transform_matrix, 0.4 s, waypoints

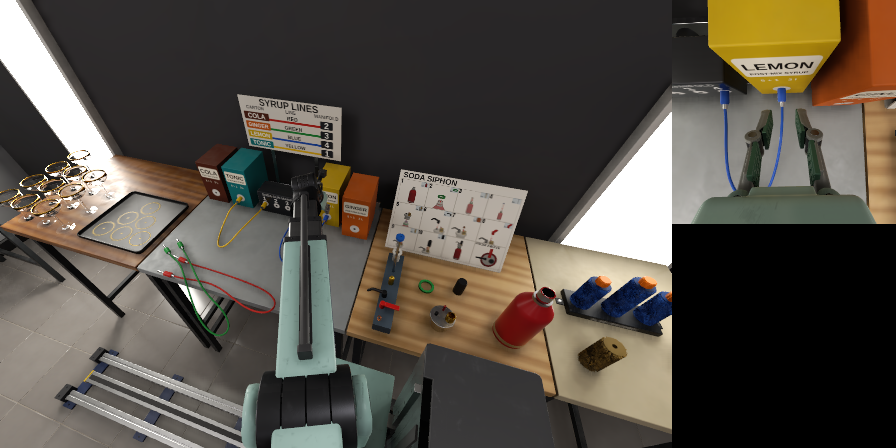R 258 -648 150, -1 -53 -85, -100 1 0, 30. Base. Head -73 45. Camera -22 92 857, 21 -68 -71, -96 -29 0
matrix: -0.007 -1.000 -0.006 0.258 -0.845 0.009 -0.534 -0.648 0.534 0.001 -0.845 0.150; gripper: 0.030
base: 0.000 0.000 0.000
head: -1.277 0.784

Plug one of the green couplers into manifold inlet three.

matrix: 0.213 -0.968 0.134 0.397 -0.822 -0.252 -0.511 -0.573 0.529 -0.001 -0.849 0.138
head: -1.275 0.783
